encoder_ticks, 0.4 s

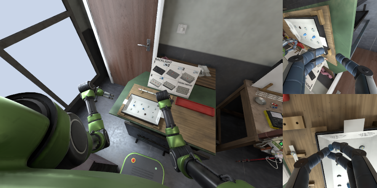R joints -28 15 88 -21 -70 -146, 574 -1 925, 0 1 -100, -100 9 0, 0, tips 0 -8 143, 12 13 147, -12 0 143. L joints 40 9 100 16 -87 -131, 504 411 966, 30 -63 -72, 32 77 -54, 26, tips 0 22 145, 12 -21 147, -12 -21 147. Torso joints 715. Base. Camera 103 23 1710, 55 17 -82, 29 -96 0
1730,2222,3052,1804,1255,390,0,0,-8,143,12,13,147,-12,0,143,2499,2147,3185,2224,1053,554,26,0,22,145,12,-21,147,-12,-21,147,715,0,0,2048

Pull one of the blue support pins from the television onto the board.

1847,2305,2921,1867,1340,289,0,0,6,137,12,-6,138,-12,-6,139,2500,2147,3185,2225,1053,554,26,0,22,145,12,-21,147,-12,-21,147,715,0,0,2048
